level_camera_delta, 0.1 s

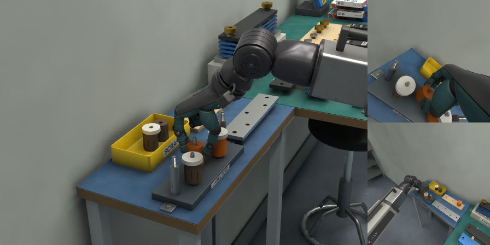R 4 516 909, 0 100 0, -88 0 48, 27, tips 14 25 122, 24 68 123, 6 67 123, -8 28 65, -17 31 57. Base. Camera 575, -2 45 89, 100 4 0

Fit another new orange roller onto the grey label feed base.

R500495500500500500507t500496500i500505500m500505500r500500500l501500501
